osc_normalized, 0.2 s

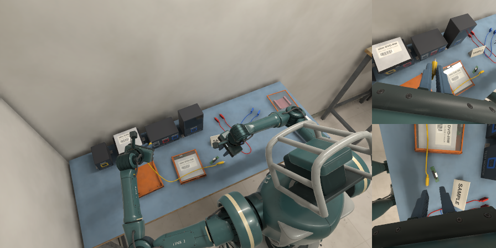R 383 70 132, 18 16 -97, 96 18 20, 25. L 492 397 245, 55 -45 -71, -62 -78 1, 11. Base. Camera -62 410 1196, 52 -19 -83, -39 -92 -4

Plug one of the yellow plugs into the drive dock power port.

[-0.011, -0.059, -0.080, 0.013, 0.067, -0.104, 0.55, 0.000, 0.000, 0.000, 0.000, 0.000, 0.000, 0.99, 0.000, 0.000, 0.000]
